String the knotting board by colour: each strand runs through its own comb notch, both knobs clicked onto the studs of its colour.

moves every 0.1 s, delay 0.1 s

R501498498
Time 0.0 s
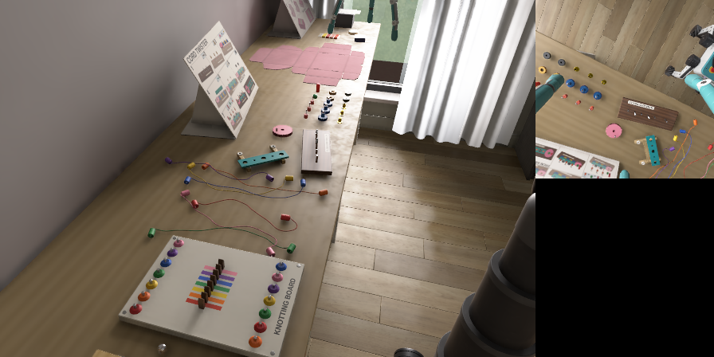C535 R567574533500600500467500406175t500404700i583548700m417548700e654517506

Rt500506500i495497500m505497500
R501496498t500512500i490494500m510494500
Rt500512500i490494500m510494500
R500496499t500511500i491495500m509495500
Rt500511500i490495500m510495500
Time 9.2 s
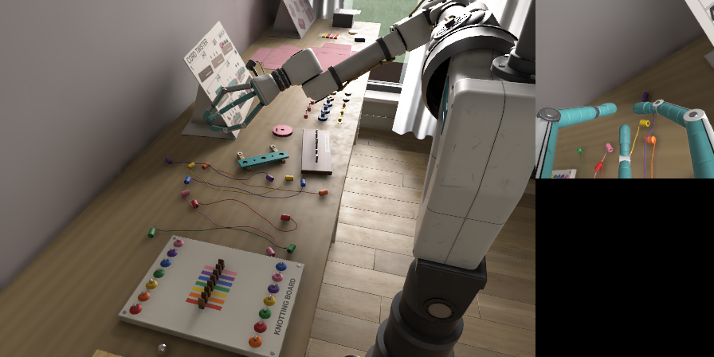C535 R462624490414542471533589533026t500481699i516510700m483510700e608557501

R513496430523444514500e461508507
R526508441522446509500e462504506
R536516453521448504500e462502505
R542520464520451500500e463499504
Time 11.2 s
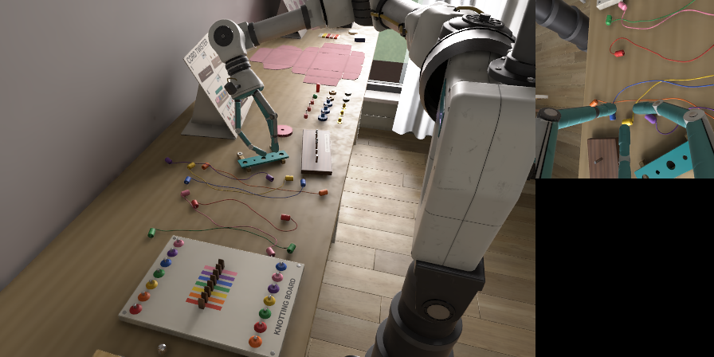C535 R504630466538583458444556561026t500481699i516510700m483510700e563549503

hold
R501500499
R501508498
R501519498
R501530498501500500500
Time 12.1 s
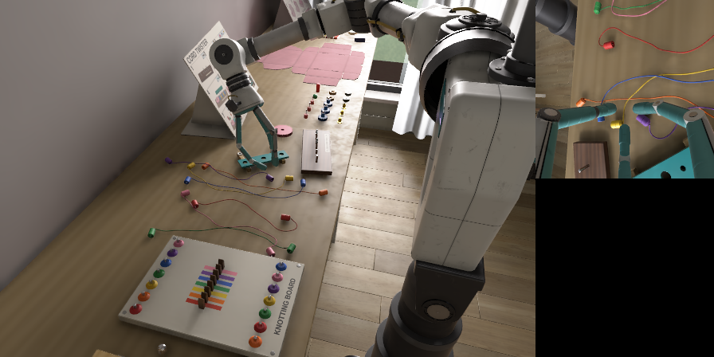C535 R504642466538583459445556561026t500481699i516510700m483510700e561553502

hold
hold
hold
R500499499
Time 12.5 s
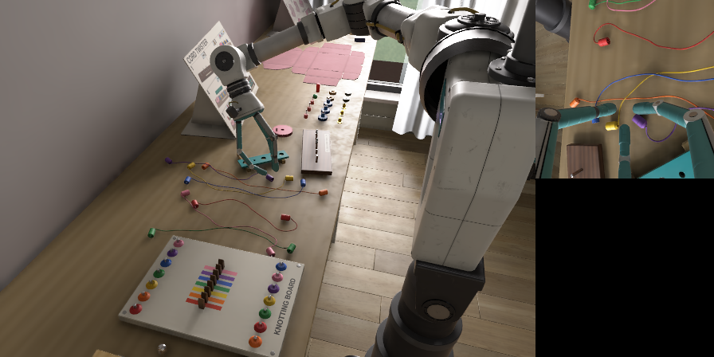C535 R504645466538583459444556562026t500481699i516510700m483510700e561554502

hold
R500500500
R498506504
R497513508
R497517509
R497516507
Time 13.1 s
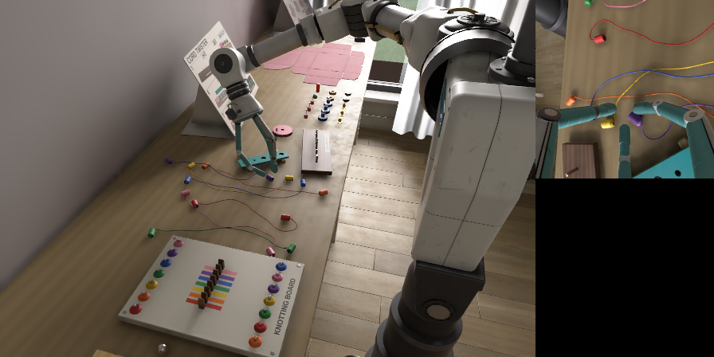C535 R503648468538583459445556562026t500481699i516510700m483510700e560555502

R499512504500499501500
R500508501t500502500i497498500m503498500
R500505500t500504500i496497500m505497500
R500503499t500504500i496497500m505497500
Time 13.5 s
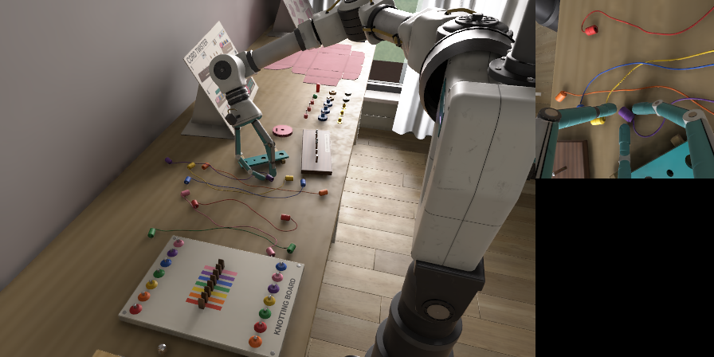C535 R502652470538583459444556561023t500482699i515509700m485509700e558557501

R500502499t500504500i496498500m504498500
Rt500501500i499500500m501500500
R501501498t500503499i494497498m506497498
R501501498501500501500t500505498i491496496m510496496
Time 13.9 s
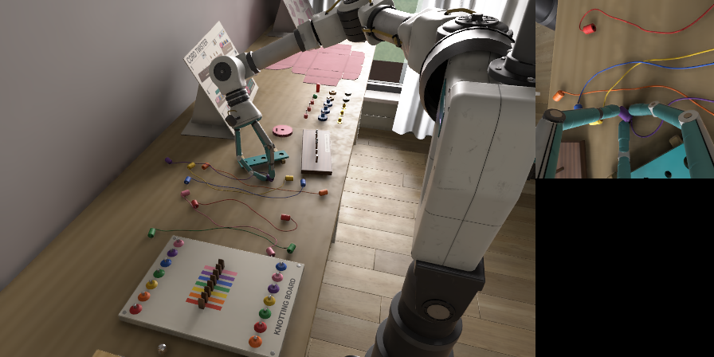C535 R502653470537583459444556561015t500486699i512506700m488506700e558558501

R503498496506500505500
R505495494512500510500e525486506
R507493492517500514500e532482507
R508493491519500517500i492498498
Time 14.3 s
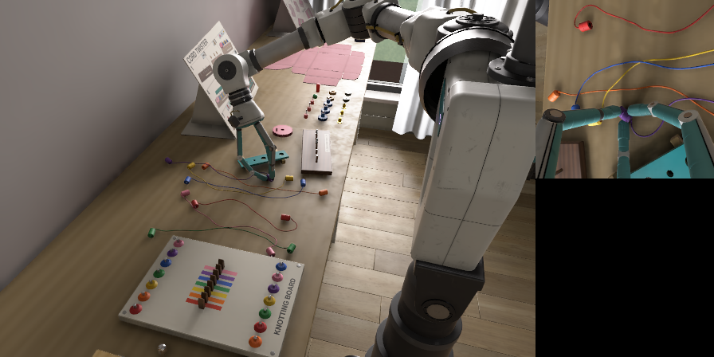C535 R503653470532588465440548565012t500488698i511505699m489505699e561556502

R508494491519500517500
R508495490519500518500
R508496490519500518500
R508496489519500518500i491497497
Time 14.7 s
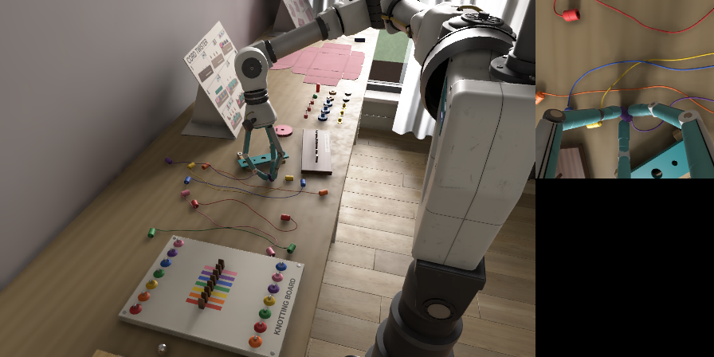C535 R504652469514598485434521572012t500488698i511505699m489505699e572551504

R509497489519500517500
R509499489519500517500
R509500489519500517500
R509501489520500517500
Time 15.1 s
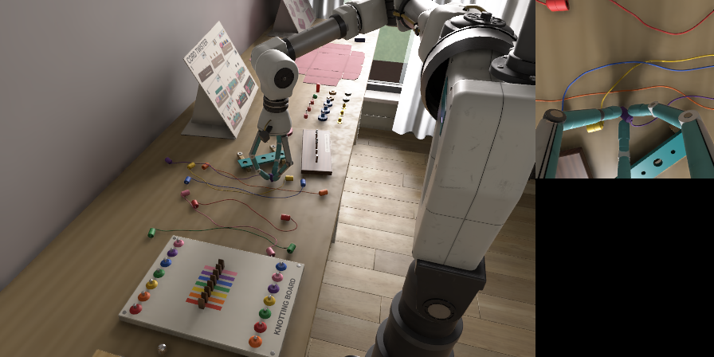C535 R505651467495600506433492573011t500489698i511505699m489505699e581550505

R509502488520500517500
R509504488520500517500t500501500i492498498
R509505489519500517500t500501499i492496497e488505500
R508506490518500516500e482509500
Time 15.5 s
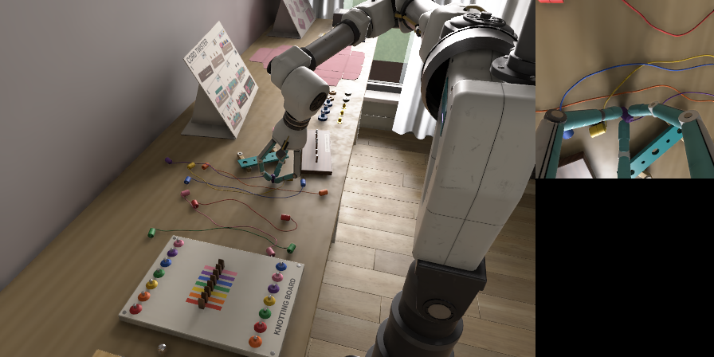C535 R507652465476593527437464568010t500490698i511506699m489505699e582551505

R505504493513500512500t500498501i496499499m505499499e484508499
R503503495t500493502i501503500m498502500
Rt500491502i506505501m494505501
Rt500493501i506504501m494504501
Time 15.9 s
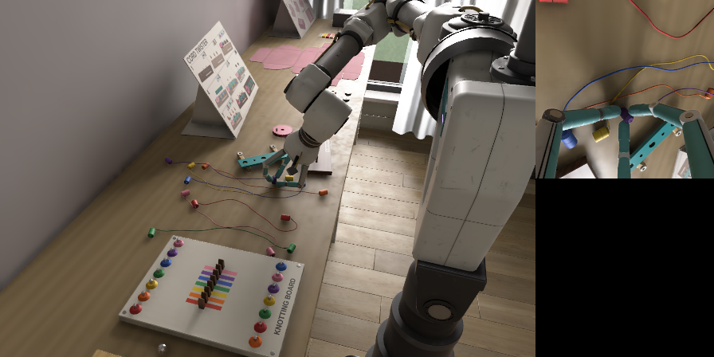C535 R507652464464585539443447563015t500486698i512507699m487507699e577553504

Rt500493502
R501500499500500499500t500493502m499501500
R500499501495500494500t500492502
R498498503489500489500t500491502
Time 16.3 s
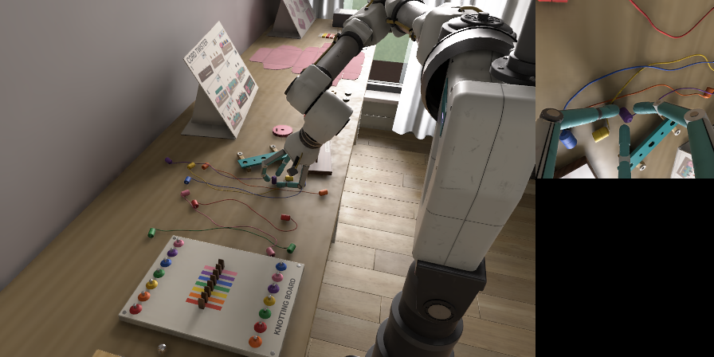C535 R507652464464585539443447562024t500485698i517510699m483510700e576553504

R496497505484500485500t500490502
R495496505482500484500
R495496505481500483500t500491502
R494496505480500483500t500493502
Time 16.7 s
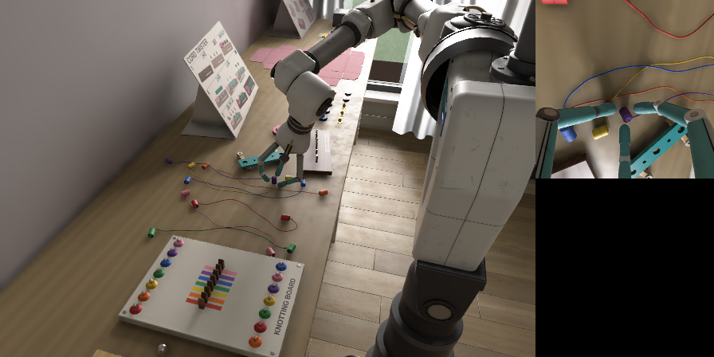C535 R507652465478594525436466569027t500479699i517510699m483510699e581551505

R494495506480501483500
R493495506481500484500t500499501
R495495503486500489500t500504499
R497497501492500494500t500506499
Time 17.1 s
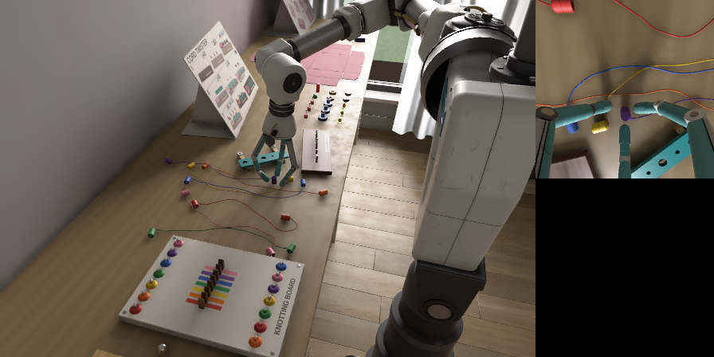C535 R507652466496600505432494573031t500474701i517510699m483510699e582550505

hold
R500498499
hold
hold
Rt500503500i498499500m502499500
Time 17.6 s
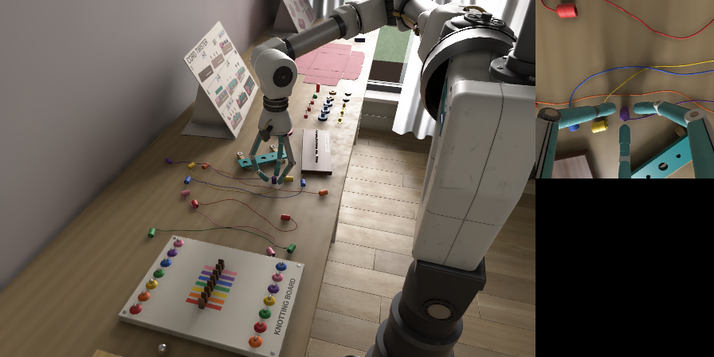C535 R506651466500600500432500574027t500480700i517510699m483510699e581550505

Rt500505499i496498499m504498499
Rt500510497i489494497m511494497
Rt500502499i498499499m502499499
Rt500500501i501500501m499500501
Rt500501500i499499500m501499500
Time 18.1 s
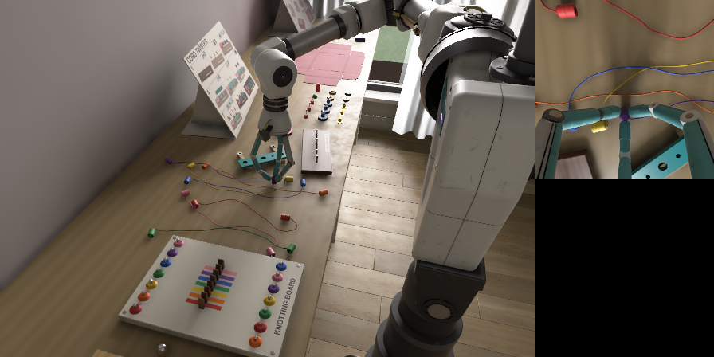C535 R506651466500600500432500574012t500487698i511506698m490506698e581550505

Rt500508498i489494497m511494497
Rt500514495i481489493m519489493
Rt500501500i499500500m501500500
Rt500506498i493496497m508496497
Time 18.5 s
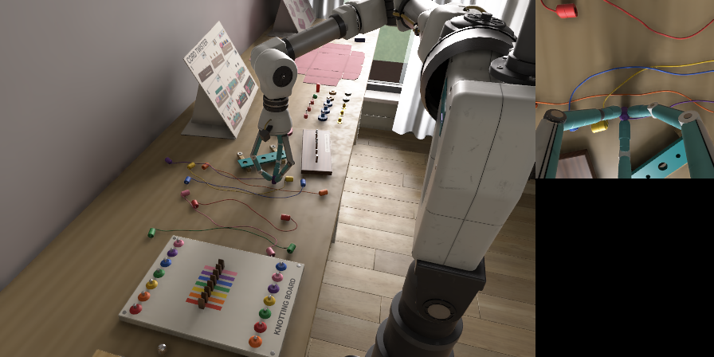C535 R506651466500600500432500574009t500489698i509505698m491505698e581550505

Rt500512495i485491493m515491493
Rt500514495i482490492m518489492
hold
R500497499t500512496
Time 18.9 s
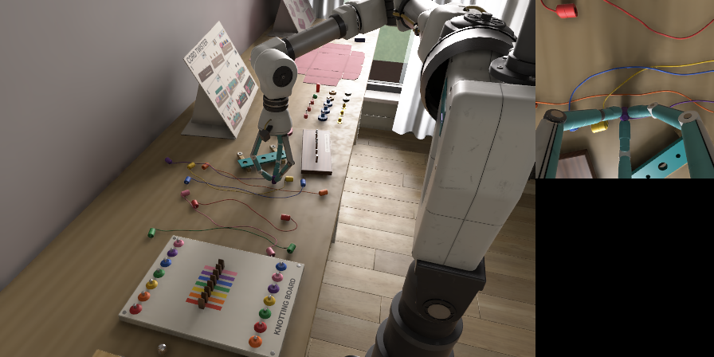C535 R506651466500600500432500574008t500490698i509505698m491505698e581550505

R500495499500501500500
R500491499501508501500
R499485499501515502500
R493475501501521503500
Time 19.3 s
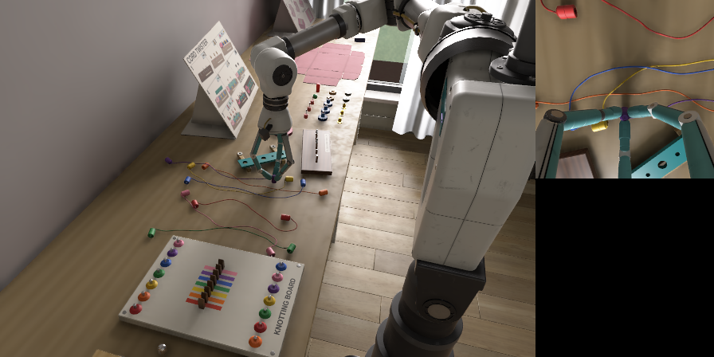C535 R506650466499600500434499575008t500489698i509505698m491505698e581549505

R485465503501524504500e503490500
R470456508501525504500e489485499
R456449512501525504500
R446447516501525504500t500513495
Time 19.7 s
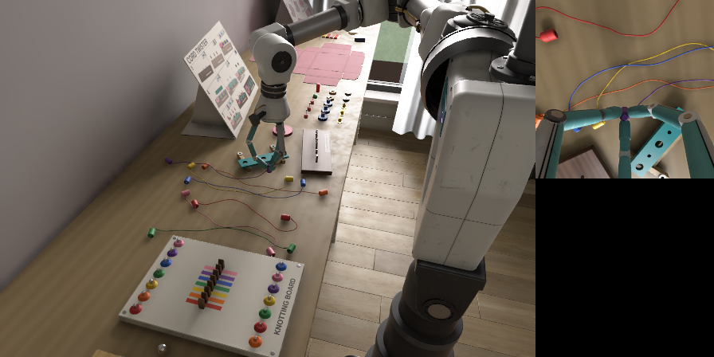C535 R502641467496600502454496589008t500489698i509505698m491505698e581547505

R441446517501525504500
R440446518501525505500
R439447518501525505500
R439447518500525505500e460478490
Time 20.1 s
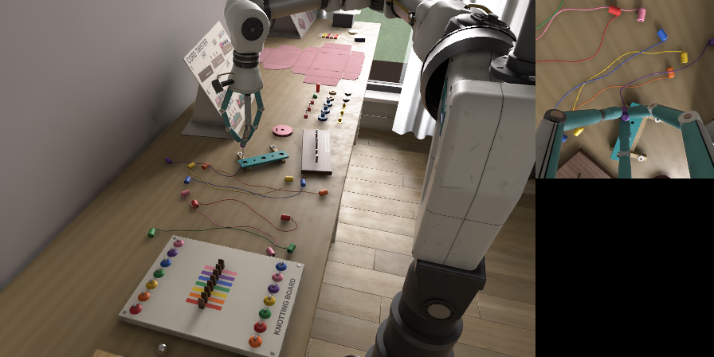C535 R484624473493600504480494598008t500490698i509505698m491505698e570541503

R438447518500525506500
R439446518500525506500
R439446518499525506500
R439446518499525506500
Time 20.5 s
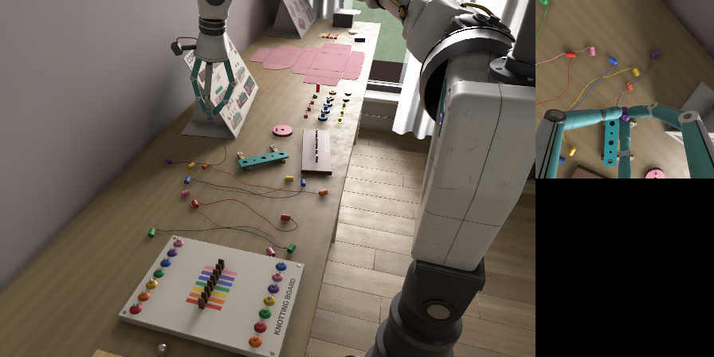C535 R463608479489599506508495600008t500490698i509505698m491505698e557534499

R440447518499525506500
R442444517499525506500
R447441515499525507500
R458439511499525507500e466475474
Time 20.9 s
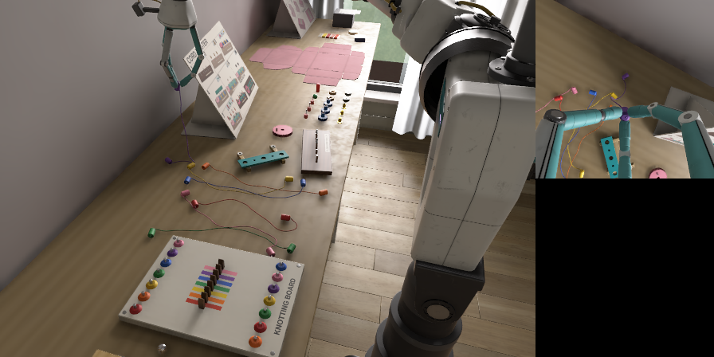C535 R443591485485599508536498593008t500490698i509505698m491505698e542527492

R471440507499525507500e477475478
R484447504498525507500e488476484
R494457501498523507500e495482491
R499472499498517505500
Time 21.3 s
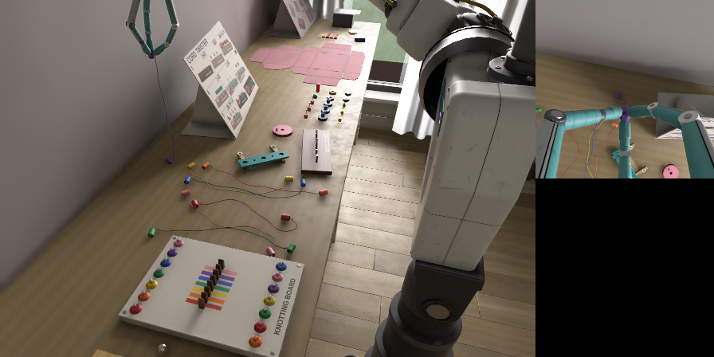C535 R432573488481598510560503580008t500490698i509505698m491505698e533519485

R500485499
hold
hold
R501498498
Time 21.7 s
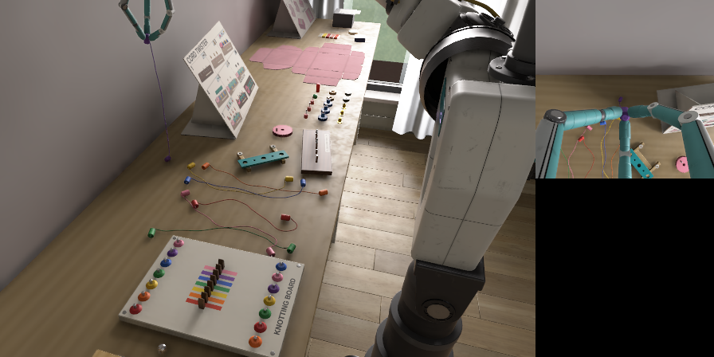C535 R431566489479597511571507570008t500490698i509505698m491505698e533516484

hold
hold
hold
hold
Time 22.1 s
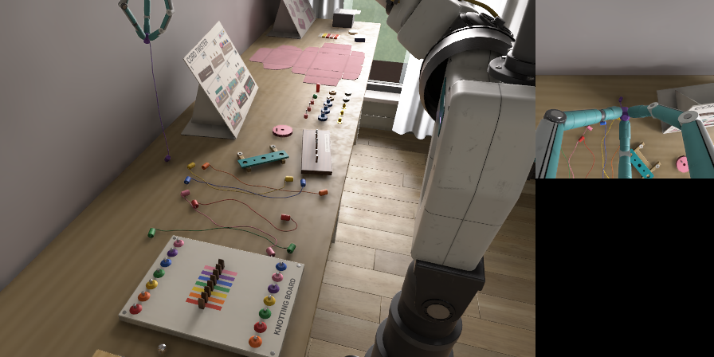C535 R431566489478597511571507570008t500490698i509505698m491505698e533516484

hold
R501488488500500499500
R500477478
R500468469499500498500
